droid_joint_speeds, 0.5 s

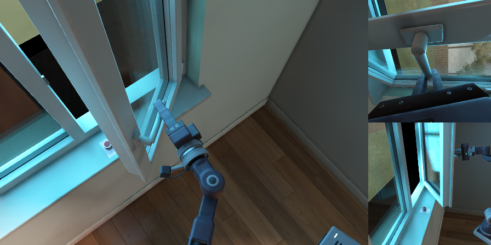R joints -41 -17 -61 106 -111 -46 -10, 520 -25 437, 86 48 -16, 6 22 97, 17. Camera 151 -76 1198, 39 -1 -92, -2 -100 0

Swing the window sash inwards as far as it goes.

[0.00, 0.00, -0.01, 0.00, 0.00, -0.01, 0.00, 0.60]
